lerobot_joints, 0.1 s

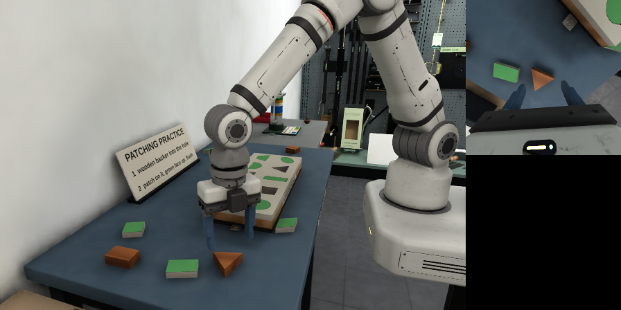R joints -40 30 105 0 45 90, 459 337 67, 0 0 -100, -76 -65 0, 73. Torso joints 572. Base. Camera 294 863 420, 27 -91 -32, -96 -28 -1
{"j1.pos": -40.3, "j2.pos": 30.2, "j3.pos": 104.8, "j4.pos": -0.3, "j5.pos": 44.9, "j6.pos": 89.7, "grip.pos": 66, "t1.pos": 571.7, "forward.pos": 0.0, "left.pos": 0.0, "turn_left.pos": 0.0}

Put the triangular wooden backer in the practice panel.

{"j1.pos": -40.3, "j2.pos": 32.5, "j3.pos": 105.7, "j4.pos": -0.3, "j5.pos": 41.8, "j6.pos": 89.5, "grip.pos": 66, "t1.pos": 571.7, "forward.pos": 0.2, "left.pos": 0.0, "turn_left.pos": 0.0}
